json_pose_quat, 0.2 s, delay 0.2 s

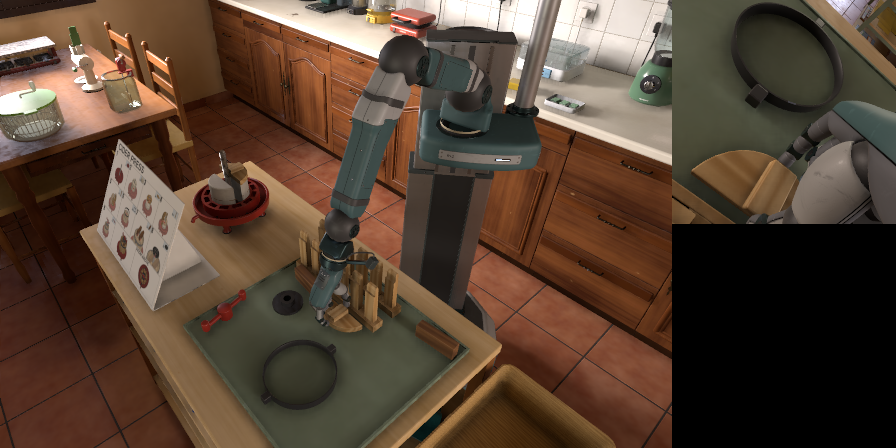R 532 -272 855, -19 24 -95, 73 -62 -30, 33, tips 15 13 124, 15 79 125, 7 43 68. Base. Camera 1242 -128 1715, -76 -15 -63, -17 98 -2
{"arm": {"position": [0.532, -0.272, 0.855], "rotation": [0.149, -0.898, -0.412, 0.036], "gripper": 0.033, "thumb": [0.015, 0.013, 0.124], "index": [0.015, 0.079, 0.125], "middle": [0.007, 0.043, 0.068]}, "base": [0.000, 0.000, 0.000]}

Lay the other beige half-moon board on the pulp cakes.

{"arm": {"position": [0.538, -0.277, 0.863], "gripper": 0.016, "thumb": [0.016, 0.023, 0.123], "index": [0.016, 0.069, 0.124], "middle": [0.007, 0.043, 0.065]}}
